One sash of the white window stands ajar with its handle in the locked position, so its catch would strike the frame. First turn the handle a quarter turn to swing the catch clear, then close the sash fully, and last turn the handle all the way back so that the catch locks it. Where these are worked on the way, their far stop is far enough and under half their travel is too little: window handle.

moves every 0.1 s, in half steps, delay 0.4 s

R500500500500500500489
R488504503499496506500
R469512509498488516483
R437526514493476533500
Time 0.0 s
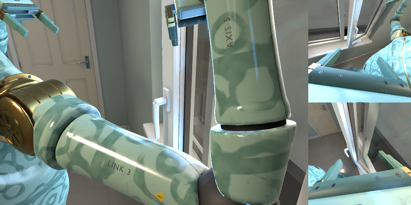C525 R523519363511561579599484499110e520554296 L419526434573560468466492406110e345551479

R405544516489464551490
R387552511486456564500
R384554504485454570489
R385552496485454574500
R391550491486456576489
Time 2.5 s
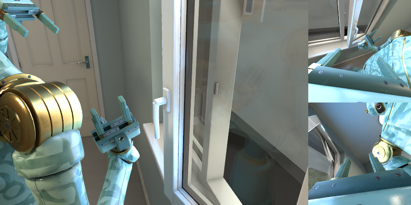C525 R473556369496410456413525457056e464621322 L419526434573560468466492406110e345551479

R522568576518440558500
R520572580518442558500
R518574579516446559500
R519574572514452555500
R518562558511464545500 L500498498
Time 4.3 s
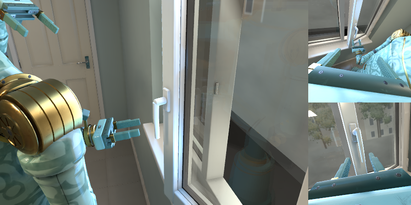C525 R487593409599486502502500400056e457623343 L418526434573560468466492406110e345551479

R553514491e555494490
R563514492500502500496e565490491
R560508494e554488493
R546502497
R528500499
R514498499500500500464
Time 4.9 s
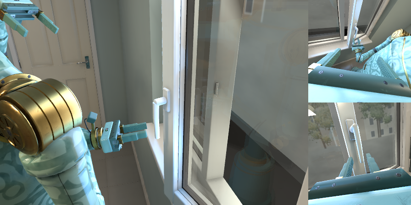C525 R494595408599486502502500400040e465622341 L418526434573560468466492406110e345551479

R506498499
hold
hold
L502500498
hold
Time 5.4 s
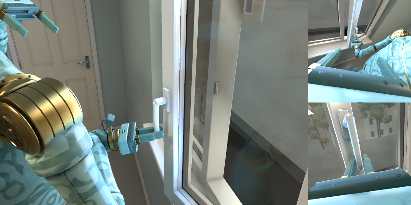C525 R505597408599486501501500400022e475620339 L419526434573560468466492406110e345551479

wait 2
R507498489492500497500
R514496478483500492500
R526488459462502480500
R538478440442504468500
R543466431432504461500
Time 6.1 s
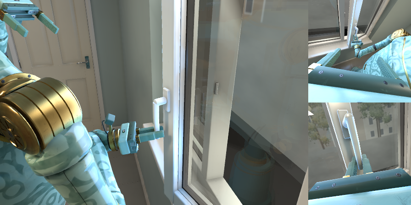C525 R505597408599486501502501400017e475620340 L418526434573560468466492406110e345551479

R542454433429504457500
R535444444429504457500
R530438455429504455500
R522432464431504455500e581408425
R517428470431504455500
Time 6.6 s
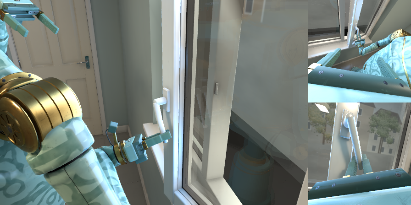C525 R511593398593465513498460408017e484616325 L418526435573559467465492407110e345551479

R512426481433502454500
R507428489439502458500
R501440494454502464500
R502458500471502475500
R511472507486506485500
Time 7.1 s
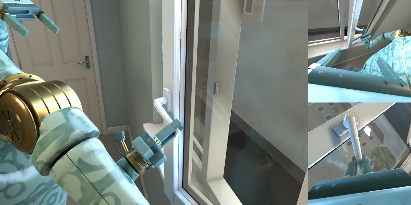C525 R516578390577451542475418449017e504595303 L419526435573560468466492407110e345551479

R525480514497512490500
R549484525499520492500
R568488535499526492500
R576492535499528492500
R573496529497526494500
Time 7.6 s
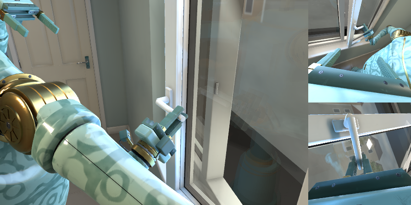C525 R517570390568453556460412475017e514576298 L419526434573560468466492406110e345551479

R558500520495522494500
R541502512496516496500
R527504507496512496500
R519506504
R514506503494506499500
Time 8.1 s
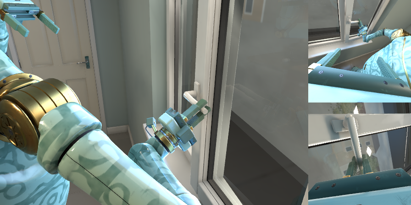C525 R536570400579451538454413483017e513586308 L419526434573560468466492406110e345551479

R512506501
R516506502494504499500
R518506502
hold
hold
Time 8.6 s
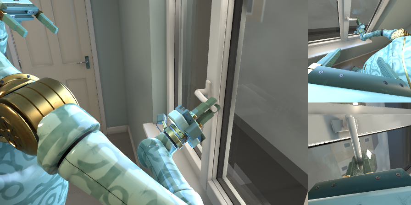C525 R542570401580450533452413486017e513589312 L418526434574560468466492406110e345551479

R514516503498504500500
R512528503506504503500
R511550505525502510500
R509572509544500516500e463562548
R506582518554500521500e453570567
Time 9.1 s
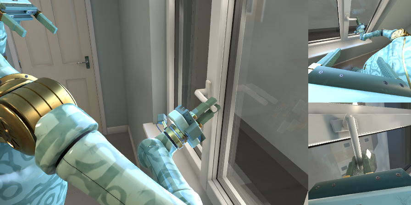C525 R542570401580449532451414486017e513589313 L417526434574560468466492406110e345551479

R503582528561498522500e448568580
R500578538563498522500e447558588
R498572544563498522500
R495566555565496522500
R494558563565496522500
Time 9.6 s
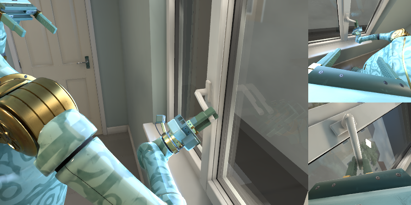C525 R541579402584446510456423453017e506601323 L417526433574560468466492406110e345551479

R493548567565494522500
R491538569560494520500
R493526565552496517500
R494518557542496514500
R495510551531496511500
